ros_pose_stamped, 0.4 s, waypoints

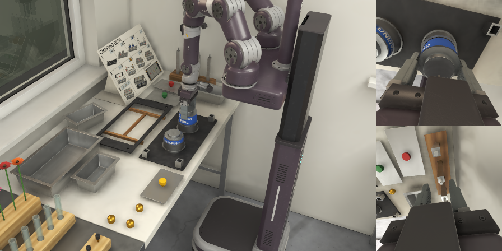R 502 -397 986, -1 0 -100, 0 -100 0, 40. L 312 44 877, 0 0 -100, 0 -100 0, 79. Base. Camera -277 1519 1861, 31 -77 -55, -92 -39 4
right_pose: {position: {x: 0.5019, y: -0.3972, z: 0.9857}, orientation: {x: -1.000, y: 0.002, z: 0.006, w: 0.000}}
right_gripper: {position: 0.0399}
left_pose: {position: {x: 0.3124, y: 0.0440, z: 0.8774}, orientation: {x: 1.000, y: 0.002, z: 0.000, w: 0.001}}
left_gripper: {position: 0.0793}
base: {forward: 0.0000, left: 0.0000, turn_left: 0.000}

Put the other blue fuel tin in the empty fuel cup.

right_pose: {position: {x: 0.5020, y: -0.3972, z: 0.9856}, orientation: {x: -1.000, y: 0.002, z: 0.006, w: 0.000}}
left_pose: {position: {x: 0.3117, y: 0.0436, z: 0.8475}, orientation: {x: 1.000, y: 0.002, z: 0.000, w: 0.001}}
left_gripper: {position: 0.0749}
base: {forward: -0.0002, left: 0.0000, turn_left: 0.000}
